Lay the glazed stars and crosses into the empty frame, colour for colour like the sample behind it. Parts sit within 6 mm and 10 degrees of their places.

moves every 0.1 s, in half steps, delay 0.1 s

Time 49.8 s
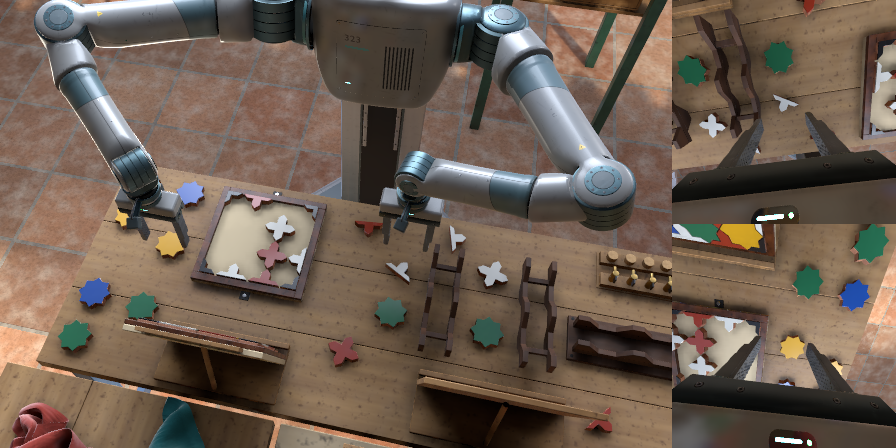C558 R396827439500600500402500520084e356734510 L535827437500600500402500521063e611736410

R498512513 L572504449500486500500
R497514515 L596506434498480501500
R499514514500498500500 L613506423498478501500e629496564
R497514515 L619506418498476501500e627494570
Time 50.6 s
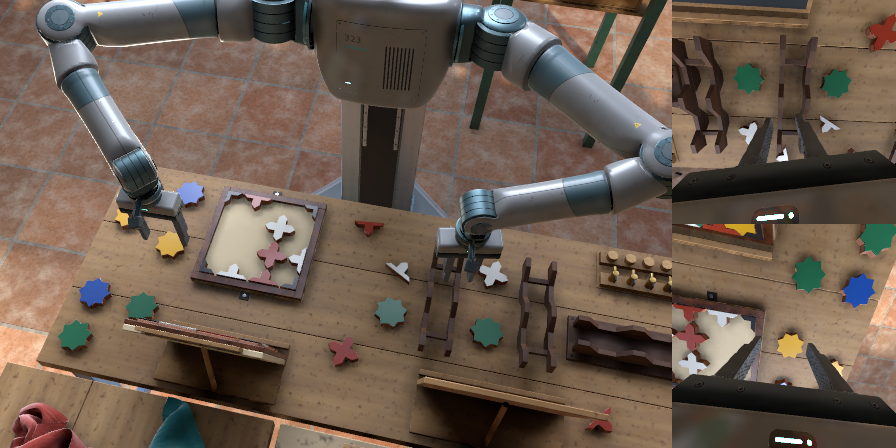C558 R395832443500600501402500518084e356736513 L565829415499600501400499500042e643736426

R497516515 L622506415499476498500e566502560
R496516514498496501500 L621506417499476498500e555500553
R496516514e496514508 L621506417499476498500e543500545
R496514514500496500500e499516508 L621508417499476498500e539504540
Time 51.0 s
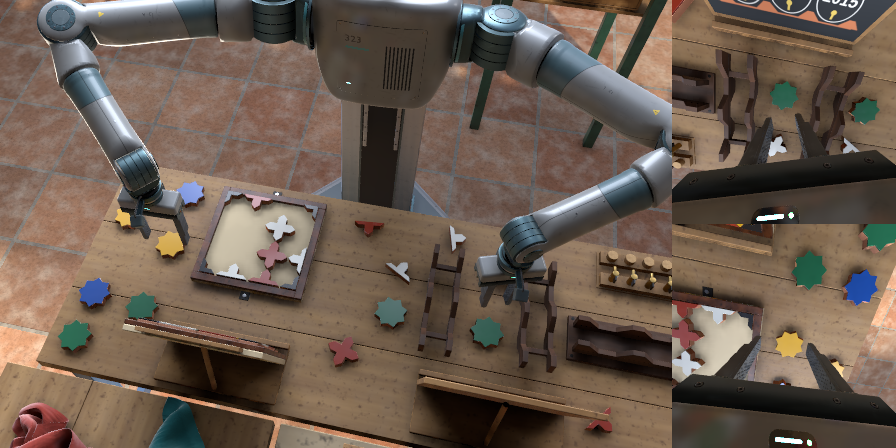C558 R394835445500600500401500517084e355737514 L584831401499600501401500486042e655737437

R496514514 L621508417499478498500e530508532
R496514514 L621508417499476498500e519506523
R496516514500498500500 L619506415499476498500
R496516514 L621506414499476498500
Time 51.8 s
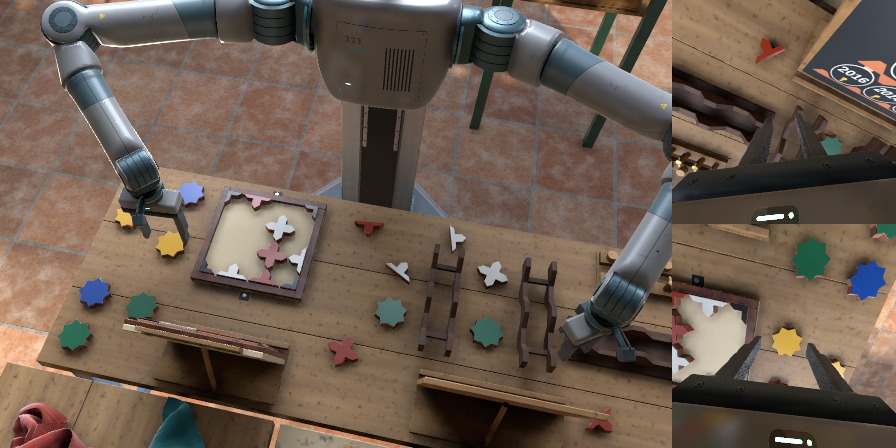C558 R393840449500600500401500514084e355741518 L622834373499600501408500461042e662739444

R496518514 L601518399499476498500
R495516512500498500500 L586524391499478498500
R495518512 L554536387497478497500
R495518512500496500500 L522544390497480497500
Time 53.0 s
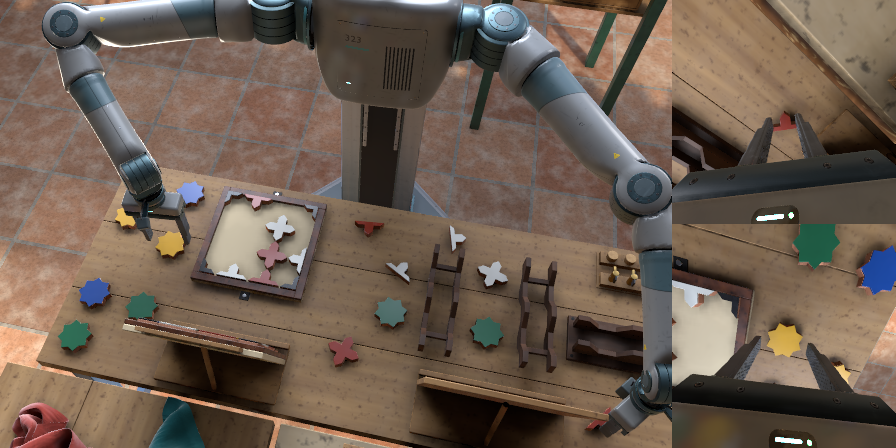C558 R391848453500600500401500511084e354743519 L639849341500600500420500440042e637754423

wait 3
R500498503
L498498504
R497500503
hold
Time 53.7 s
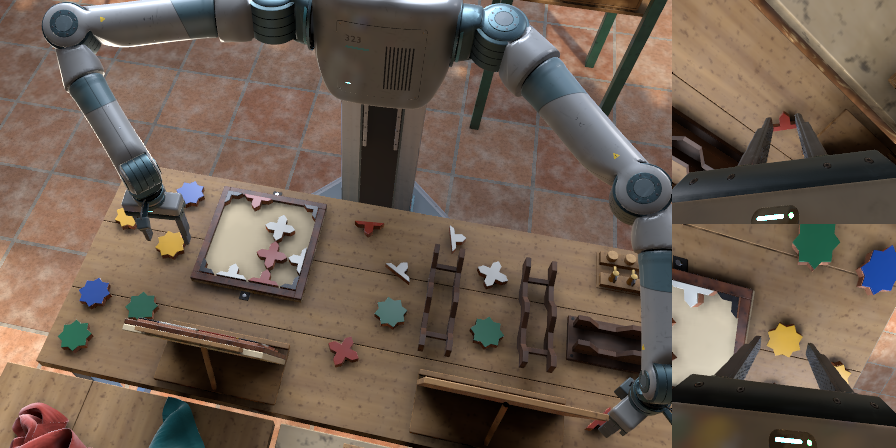C558 R391848453500600500401500511084e354743519 L639849341500600500420500440042e636754422

hold
R501498502
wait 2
L500512503
L500528503
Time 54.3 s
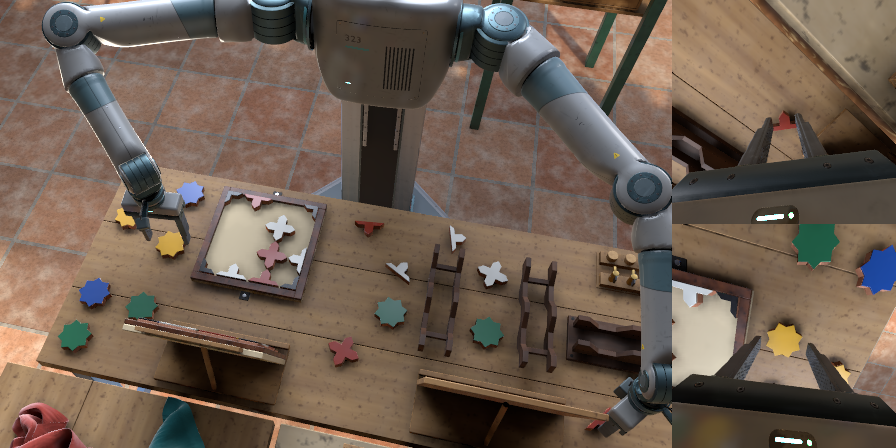C558 R391849453500600500401500511084e354743520 L639849341500600500420500440042e637754423

L500540503
L500542503
L500532503
L500520503500498500469
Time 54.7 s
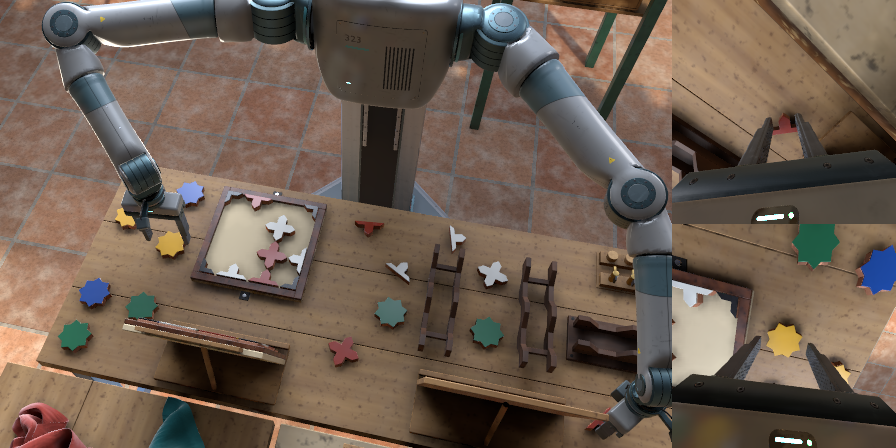C558 R391849453500600500401500511084e354743519 L639854342500600500420500440042e634758422

hold
hold
hold
L500496503
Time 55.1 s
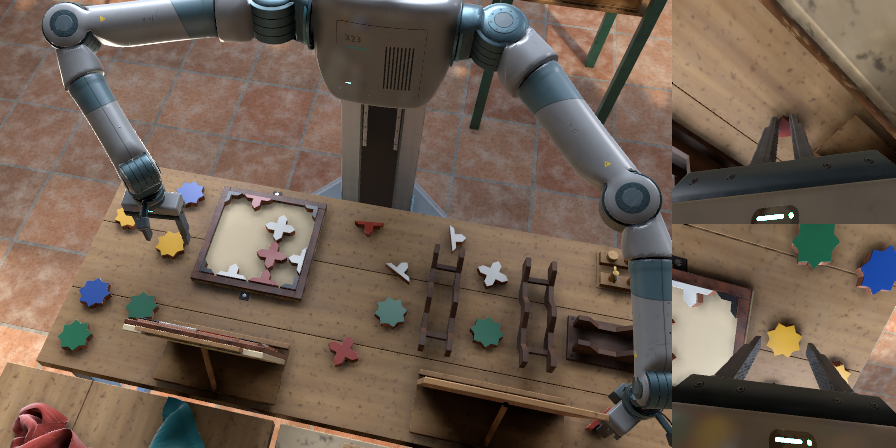C558 R391849453500600500401500511084e354743519 L639857341500600500421500439021e633760421

L500476503
L500448503
L501408504500504500500
L502380509500508500500
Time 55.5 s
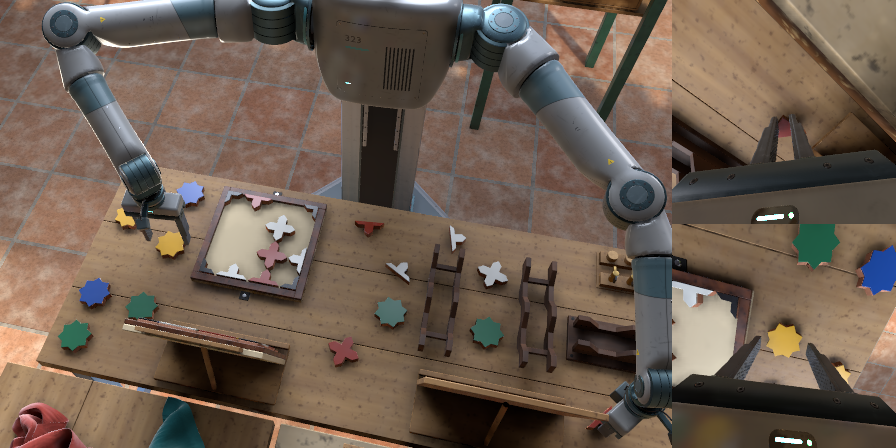C558 R391849452500600500401500511084e354743519 L639853341500600500421500439021e634758422

L506370529500520500500e559414536
L507380555500532500500e578416552
L500416589501540502500
L480454613501544502500
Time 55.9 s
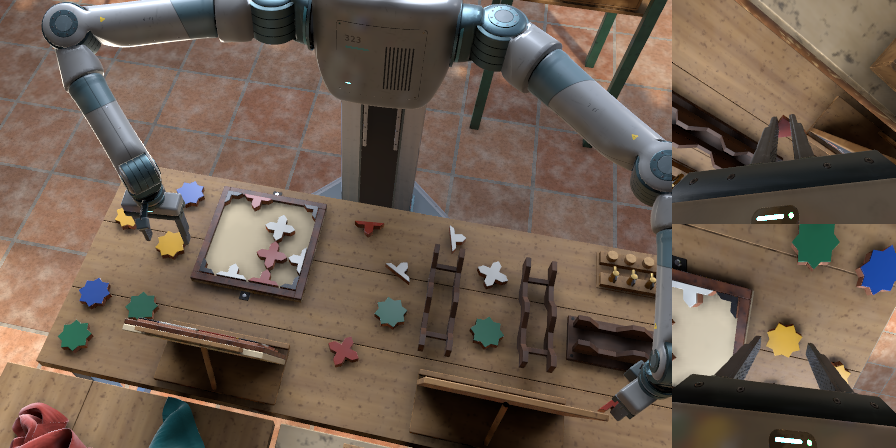C558 R391849453500600500401500511084e354743520 L640833346501600499414500449021e644745427

L449482619501546502500
L417494612501546502500
L394498600501546502500
L380500591501546502500e514490517
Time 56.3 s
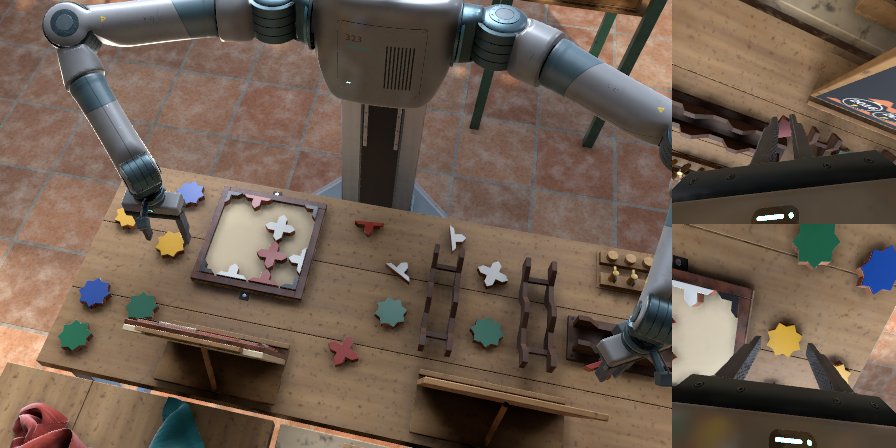C558 R391848453500600500401500511084e354743520 L632830364501600499404500472021e659739440

L375498584501548502500
L370498581501548502500
L370500581503548500500
L371500580501546502500
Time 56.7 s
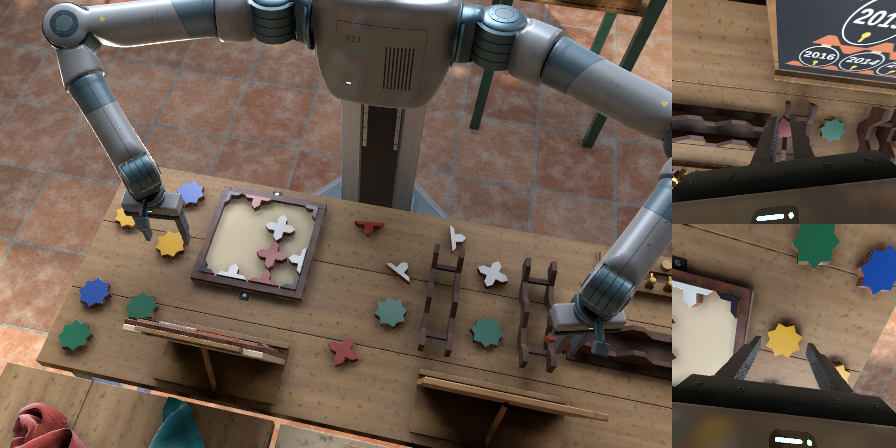C558 R391849453500600500401500511084e354743519 L612830377500600499400500498021e661737443

L373500579501546502500e469496466
L373498579501546502500e461490460
L373498579501546502500
L373498579501546502500
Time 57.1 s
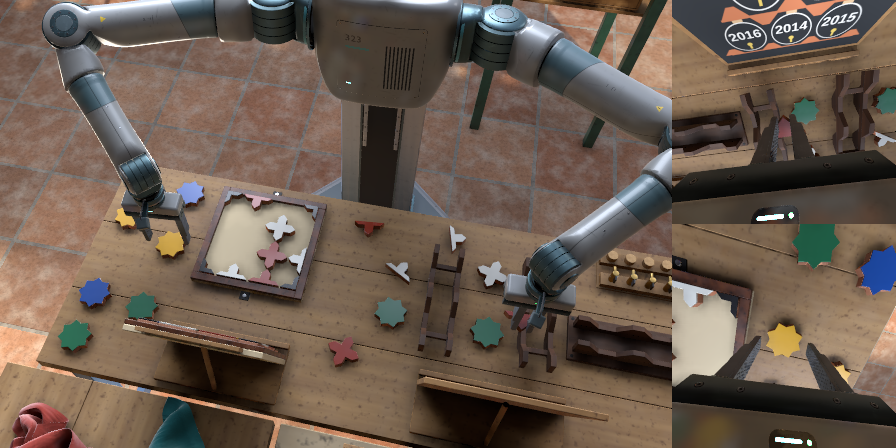C558 R391849453500600500401500511084e354743519 L591830389500600499403501523021e657736439

L374498577501546502500
L373498579501546502500
L374498577501546502500e416498435
L373498579501546502500e409494433
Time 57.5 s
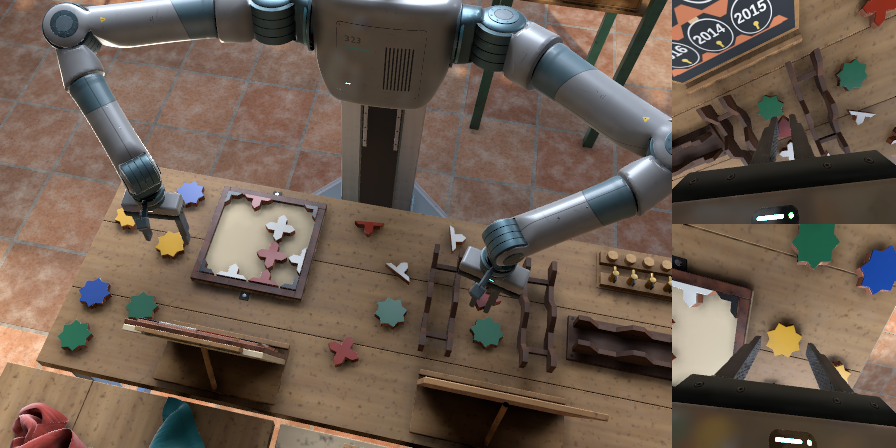C558 R391849453500600500401500511084e354744520 L571830401500600499412500547021e648736430

L374500577501546502500
L374500577501546502500
L375500579500546500500
L375498579500546500500e372500438
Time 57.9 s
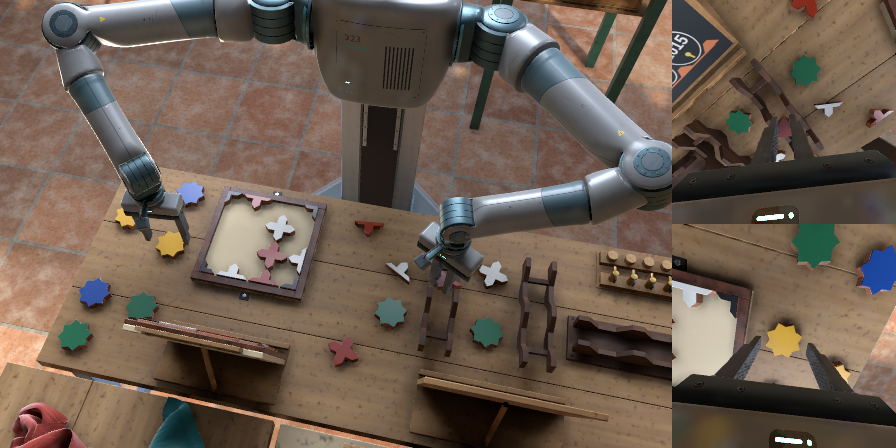C558 R391849453500600500401500511084e354743519 L550830414500600500427500568021e633735420

L374498577500546500500
L374498577501546502500
L374498577501546502500
L375498579501546502500e349508467
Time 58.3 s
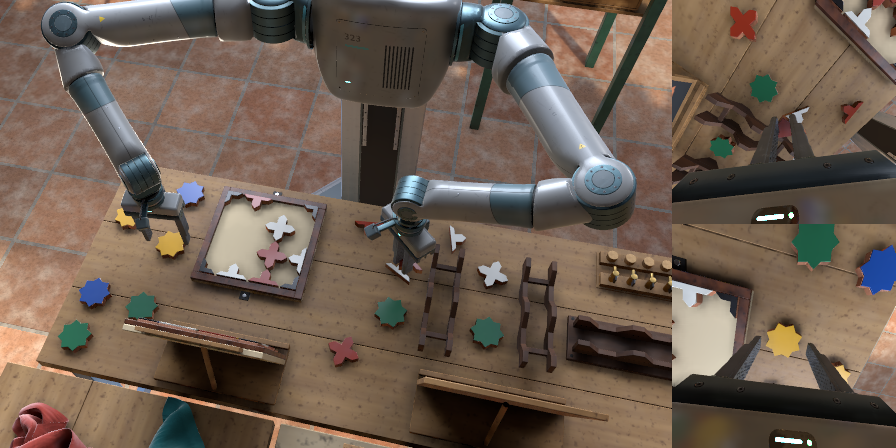C558 R391849453500600500401500511084e354743519 L529830426501600500447501585021e611735410

L375498579501546502500e342504477
L375498579501546502500
L374498577500546503500
L374498577500546503500
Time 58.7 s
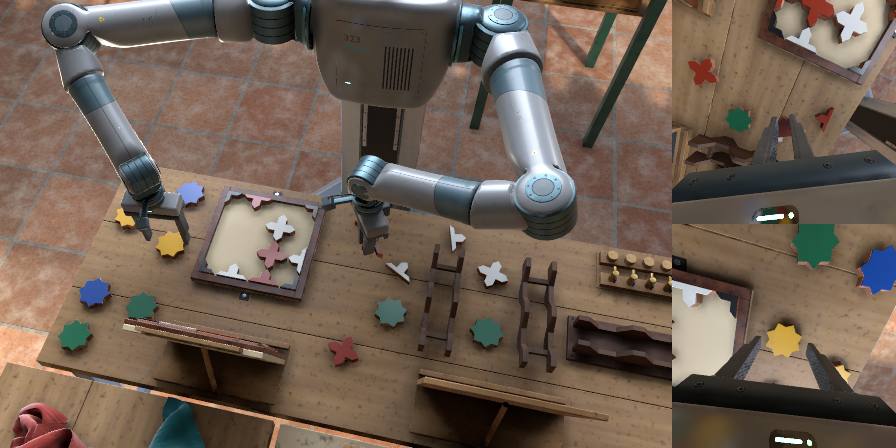C558 R391849453500600500401500511084e354743519 L509830438501600500470500595021e586736405

L374498577500546503500
L375500579500546500500
L377504578500546500500
L380514575500546500500
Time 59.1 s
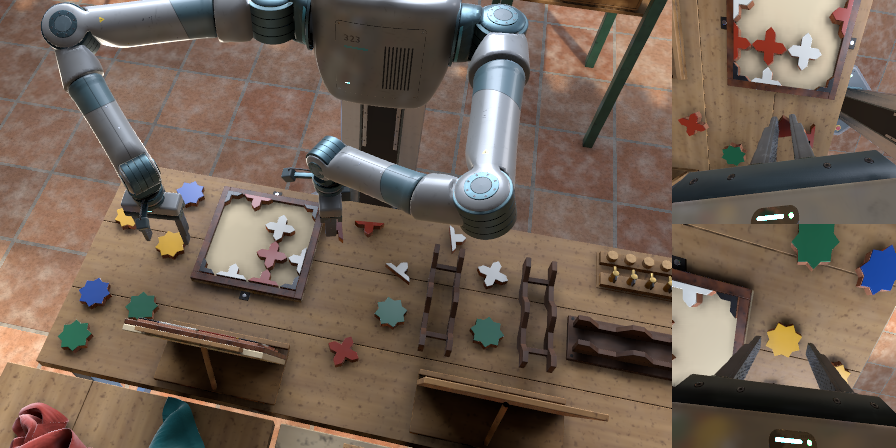C558 R391849453500600500401500511084e354743519 L489830450500600500496500600021e560738407

L403542561500540503500
L432570544500532503500e420550529
L465584524500522503500
L486578512
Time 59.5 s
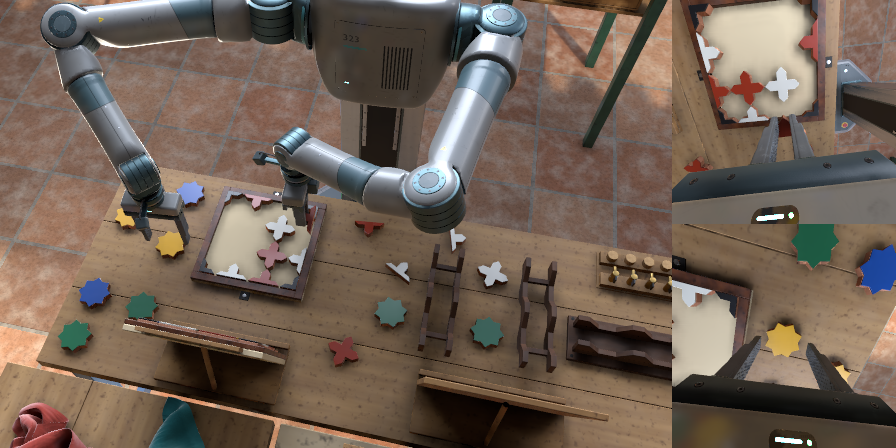C558 R391849453500600500401500511084e354743519 L473837460500600500517500598021e540743412

L497560505
L501540504
L501520502
hold
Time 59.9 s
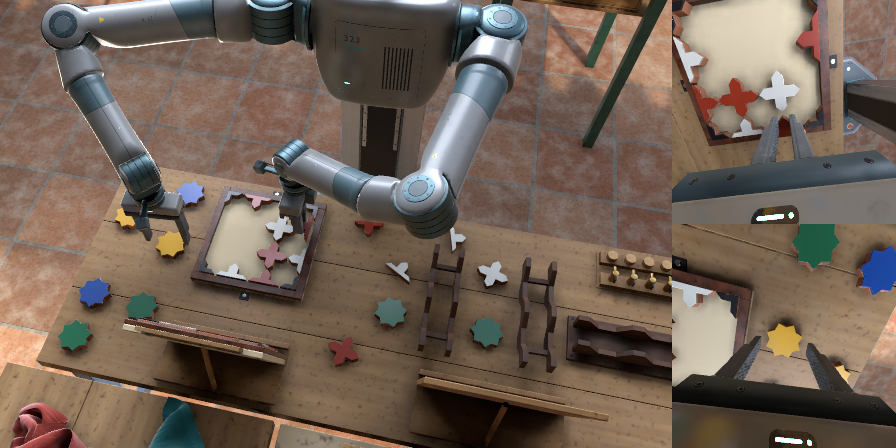C558 R391849453500600500401500511084e354743519 L472847460500600500521500598021e537750414

hold
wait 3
L503498500
L504498499
hold
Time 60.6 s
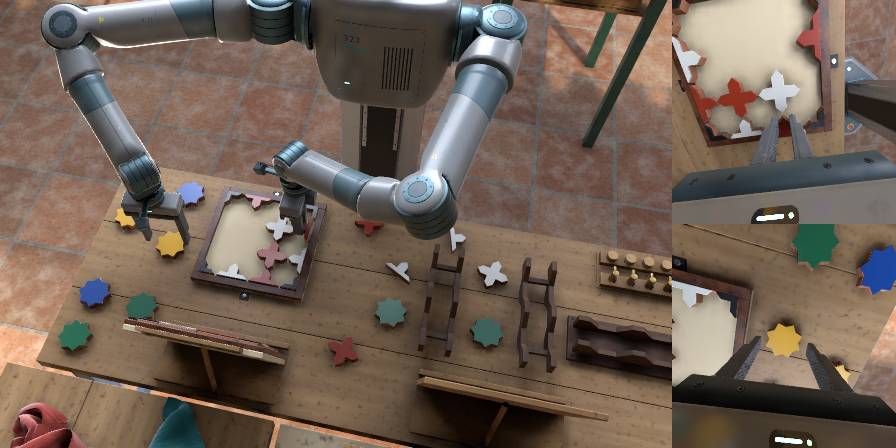C558 R391849453500600500401500511084e354743519 L472848460500600500521500598021e537751414

hold
hold
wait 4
R501510502 L500510503
R503522503498498501500 L500524503
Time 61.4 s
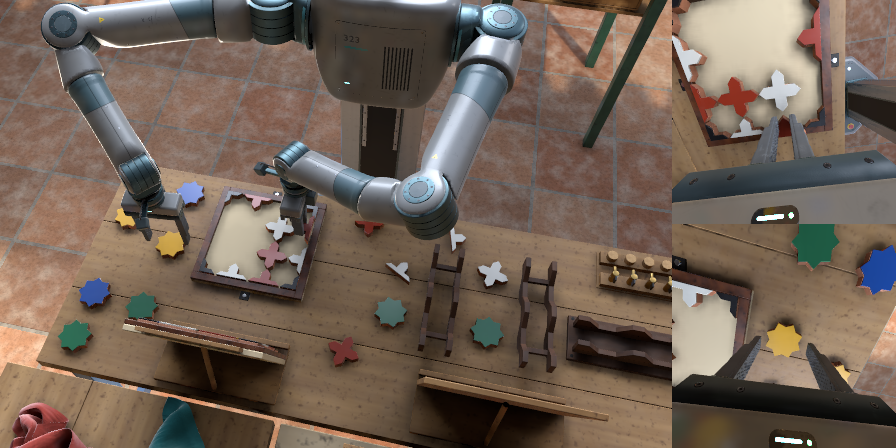C558 R391849453500600500401500511084e354743519 L472848460500600500521500598021e537751414

R503530503 L500534503
R504532502 L501534502
R503524500 L501524502
R503514500499500498474 L503514503500500500513
